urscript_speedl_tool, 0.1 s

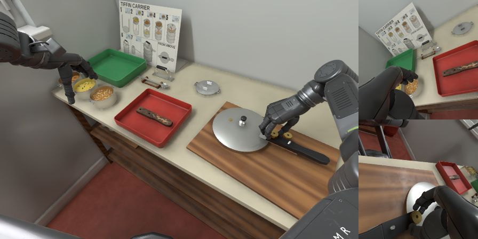R 286 497 363, 0 100 0, -99 0 -11, 26, tips 15 26 124, 24 68 125, 6 67 125, -10 40 66, -22 39 59. L -309 316 429, 0 100 0, -22 0 -97, 96, tips 15 12 123, 21 -106 124, 4 -106 125, -13 -107 122, -28 -104 102. Base. Camera 1368, -5 75 67, 100 7 0

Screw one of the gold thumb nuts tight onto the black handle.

speedl(in_tool([0.005, -0.002, -0.004, -0.01, 0.01, 0.18]), a=5) # right
rq_move(206) # right
set_thumb([0.000, 0.011, 0.000]) # right
set_index([0.000, -0.010, 0.000]) # right
set_middle([0.000, -0.013, 0.000]) # right
set_ring([0.000, 0.000, 0.000]) # right
set_little([0.000, 0.000, 0.000]) # right
speedl(in_tool([0.000, 0.000, 0.000, 0.00, 0.00, 0.00]), a=5) # left
rq_move(0) # left
set_thumb([0.000, 0.000, 0.000]) # left
set_index([0.000, 0.000, 0.000]) # left
set_middle([0.000, 0.000, 0.000]) # left
set_ring([0.000, 0.000, 0.000]) # left
set_little([0.000, 0.000, 0.000]) # left
set_base([0.000, 0.000, 0.00])
